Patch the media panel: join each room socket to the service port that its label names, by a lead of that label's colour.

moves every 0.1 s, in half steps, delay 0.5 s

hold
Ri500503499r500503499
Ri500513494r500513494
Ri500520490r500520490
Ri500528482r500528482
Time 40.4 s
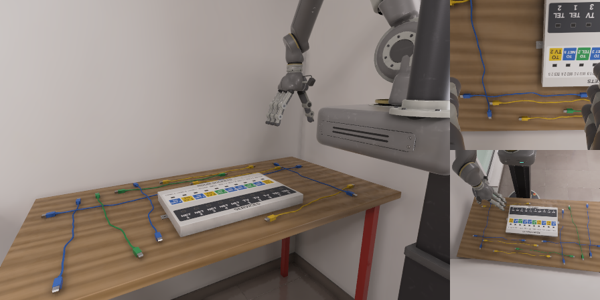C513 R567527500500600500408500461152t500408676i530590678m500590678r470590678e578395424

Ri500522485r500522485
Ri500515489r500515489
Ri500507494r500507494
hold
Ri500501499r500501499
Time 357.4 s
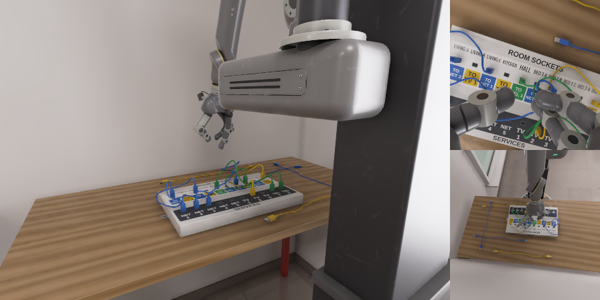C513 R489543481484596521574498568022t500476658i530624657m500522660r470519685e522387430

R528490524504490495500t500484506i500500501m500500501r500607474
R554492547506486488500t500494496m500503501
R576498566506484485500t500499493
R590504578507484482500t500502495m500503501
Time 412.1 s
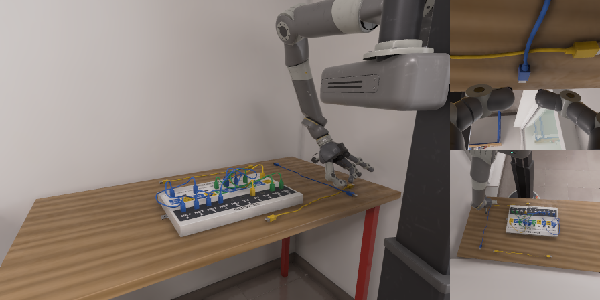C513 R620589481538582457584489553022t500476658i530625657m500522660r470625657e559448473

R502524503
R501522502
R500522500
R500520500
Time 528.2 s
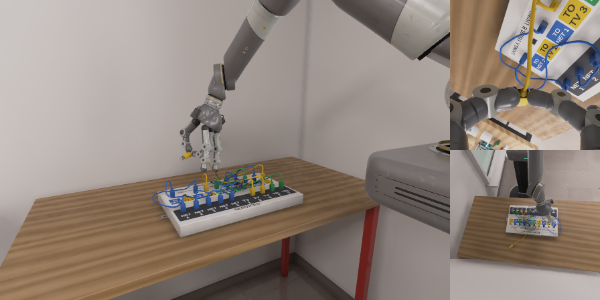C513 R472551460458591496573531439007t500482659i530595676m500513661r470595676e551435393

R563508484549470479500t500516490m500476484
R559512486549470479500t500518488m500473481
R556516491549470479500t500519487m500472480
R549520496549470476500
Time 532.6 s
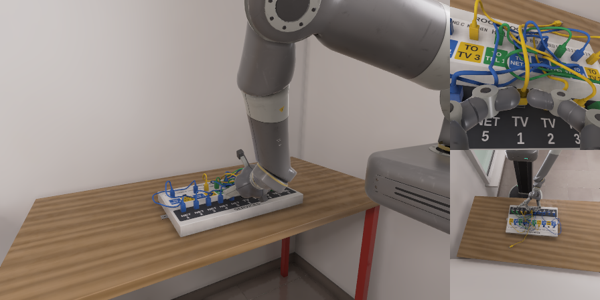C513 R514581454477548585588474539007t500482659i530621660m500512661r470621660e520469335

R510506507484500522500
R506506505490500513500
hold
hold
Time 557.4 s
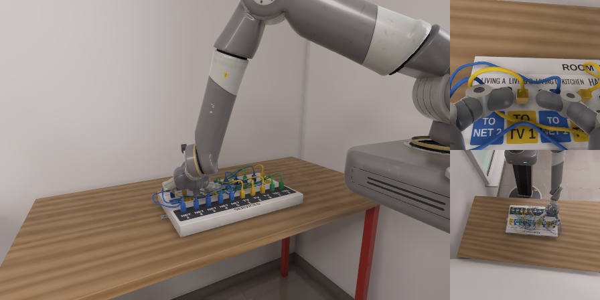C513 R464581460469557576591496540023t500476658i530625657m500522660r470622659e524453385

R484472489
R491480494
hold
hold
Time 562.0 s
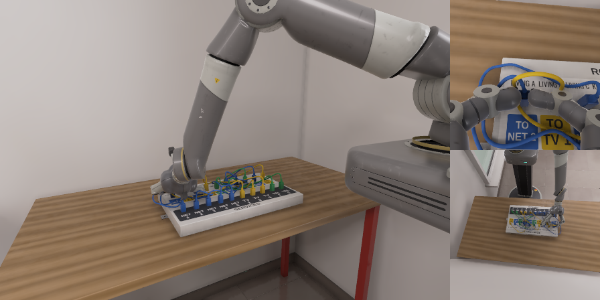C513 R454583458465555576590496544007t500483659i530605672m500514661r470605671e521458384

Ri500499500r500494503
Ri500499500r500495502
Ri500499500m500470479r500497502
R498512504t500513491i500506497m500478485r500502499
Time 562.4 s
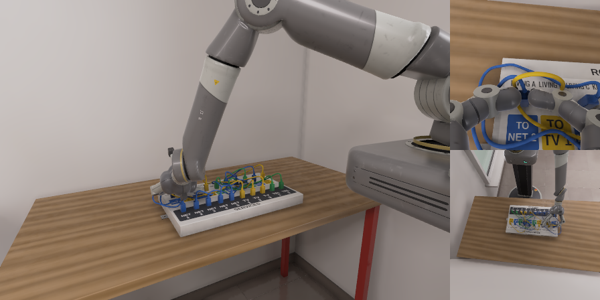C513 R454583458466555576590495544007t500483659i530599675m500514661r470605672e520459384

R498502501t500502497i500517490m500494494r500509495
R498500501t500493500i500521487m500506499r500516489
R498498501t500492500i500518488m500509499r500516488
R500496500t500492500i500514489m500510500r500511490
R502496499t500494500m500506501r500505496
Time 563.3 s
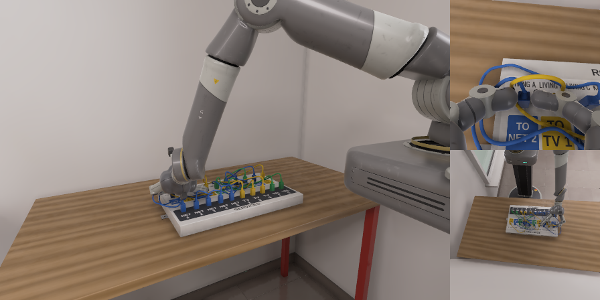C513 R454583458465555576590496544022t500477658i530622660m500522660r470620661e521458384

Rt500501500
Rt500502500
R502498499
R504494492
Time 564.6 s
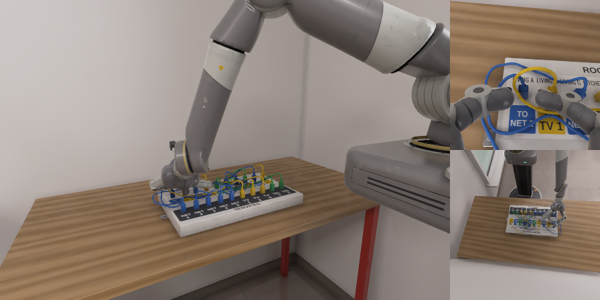C513 R457575452465555575590497544023t500476657i530625657m500522660r470625657e525450381

hold
hold
R500482500501500502500t500496500m500505500
R502458499502498503500t500489501m500511500
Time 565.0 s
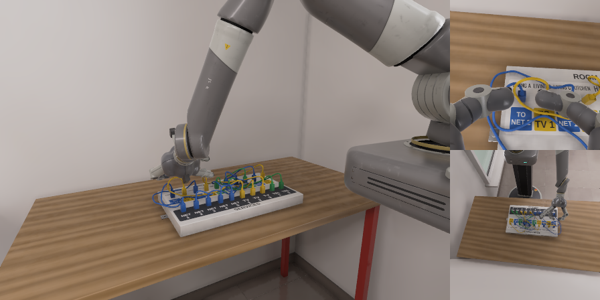C513 R457565451465555575590497544023t500476657i530625657m500522660r470625657e529443379

R503422498502494503500
R507394500503486500500
R514376499504472492500
R522378499507458482500
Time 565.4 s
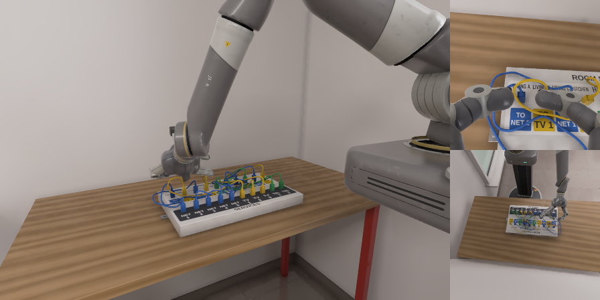C513 R457563451464555576590497544026t500474657i530625657m500524660r470625657e530442379

R526392498510448473500t500499500
R529412496513444468500
R531432495515444466500
R534448495517444465500
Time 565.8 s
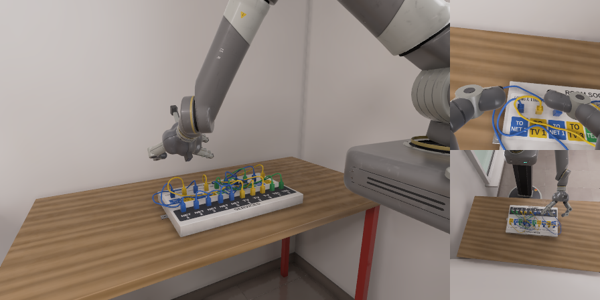C513 R459543450456554572583494555044t500466658i530625657m500532660r470625657e544427378

R535458497519444466500
R534466495519444466500
R534472495521446465500
R534476495521448465500
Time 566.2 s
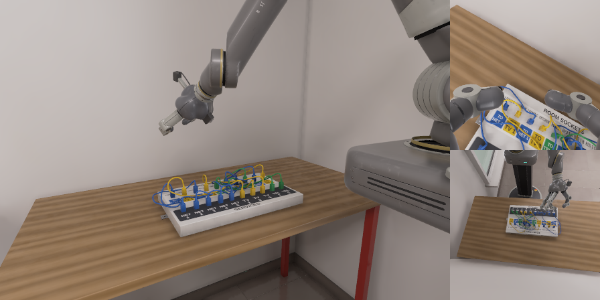C513 R464523449442559557551472581045t500464658i530625657m500533660r470625657e567412378

R534480495521448465500
R534480495523446463500
R536484495521446465500
R535486494520448463500
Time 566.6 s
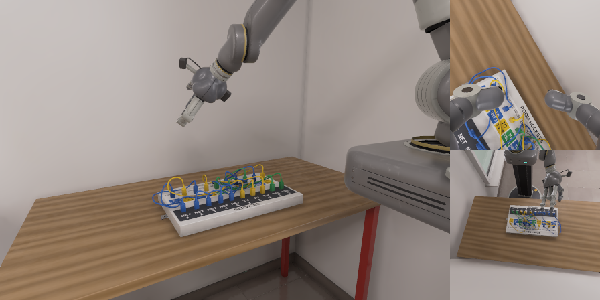C513 R473514447439568540498448586045t500464658i530625657m500533660r470625657e580407377

R535488494520448463500
R535490494519448461500
R536492495517448460500
R535492494516448461500
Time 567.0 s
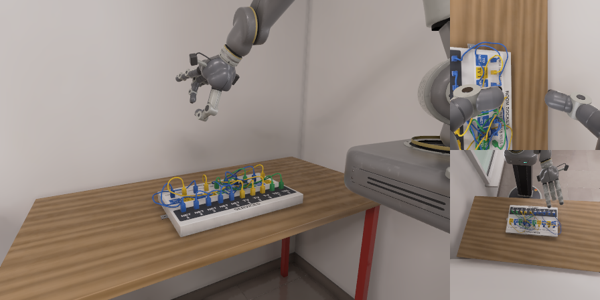C513 R480511445444577529456442569045t500464658i530625657m500533660r470625657e588406377

R537494493515448459500
R538496491513448458500
R538498494509450456500
R538500494507450455500
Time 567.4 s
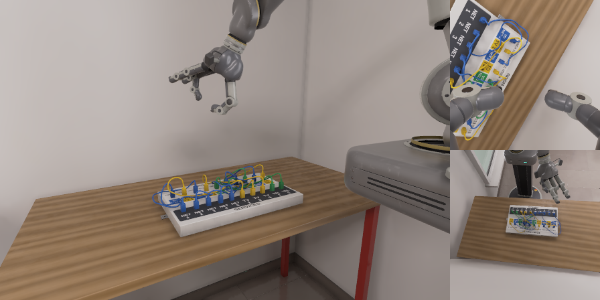C513 R488509444458588522419452535045t500464658i530625657m500533660r470625657e590405376

R534502492503456458500
R530504493501464464500
R525508497499478476500
R520510497498490484500
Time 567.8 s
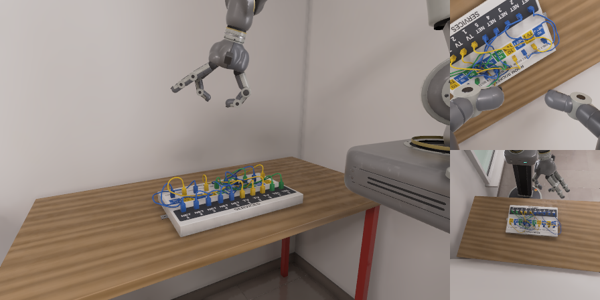C513 R499508442482597518402484490045t500464658i530625657m500533660r470625657e588406377

R512508499
hold
hold
hold
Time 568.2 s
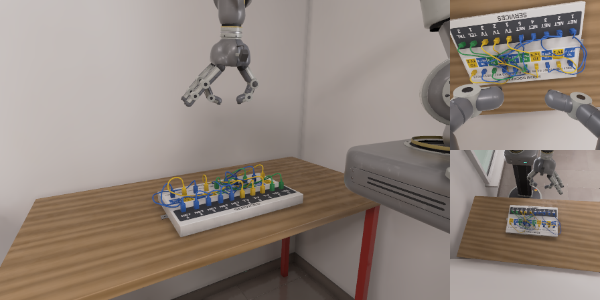C513 R506509441500599517406506467045t500464658i530625657m500533660r470625657e584407379

hold
hold
hold
hold
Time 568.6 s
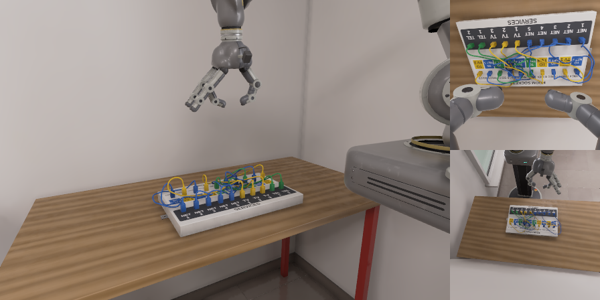C513 R507510441502599516406508467045t500464658i530625657m500533660r470625657e583407380

hold
hold
hold
hold
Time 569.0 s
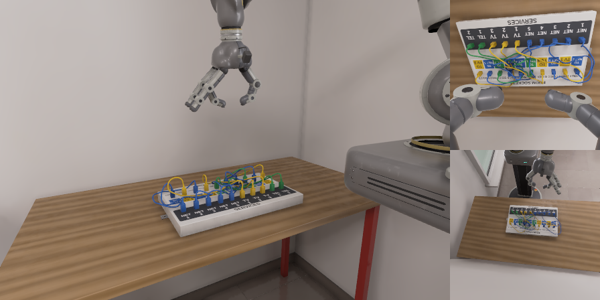C513 R507510441502599516406508467045t500464658i530625657m500533660r470625657e583407380

hold
hold
hold
hold
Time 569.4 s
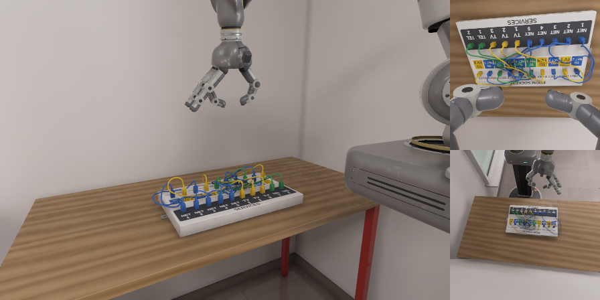C513 R507510441502599516406508467045t500464658i530625657m500533660r470625657e583407380

done
